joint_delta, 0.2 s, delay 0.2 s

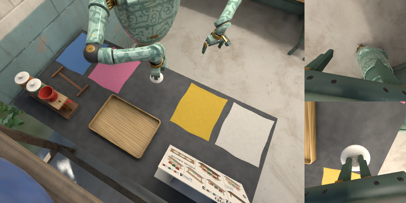R joints 86 30 -87 106 -135 109 -25, 443 -100 161, 1 1 -100, -91 41 -1, 19. L joints 40 73 -54 127 98 -101 81, 343 333 85, 0 0 -100, 0 -100 0, 110. Torso joints 343. Base. Camera 935 -290 1035, -37 12 -92, 35 93 -2

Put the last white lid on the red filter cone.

R533649509577538517453497 L500500500500500499501500 B500500500
